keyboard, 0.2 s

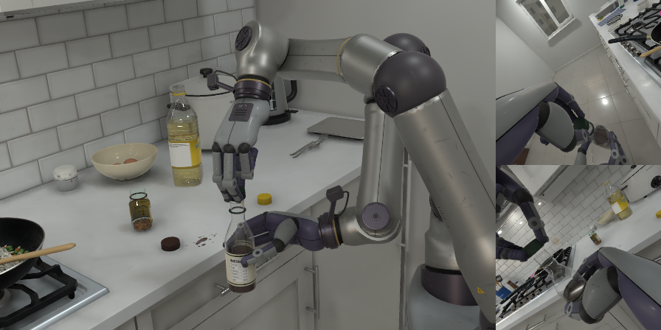R -49 496 886, -84 26 -47, -49 0 87, 43, tips 16 18 137, 25 77 138, 6 79 138, -14 78 134. L -46 376 884, 0 100 0, 35 0 94, 20, tips 17 -33 137, 24 -70 138, 6 -69 138, -11 -27 71. Camera 1505, -2 35 94, 100 7 0

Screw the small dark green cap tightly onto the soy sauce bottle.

R> x15 L> f2 x15
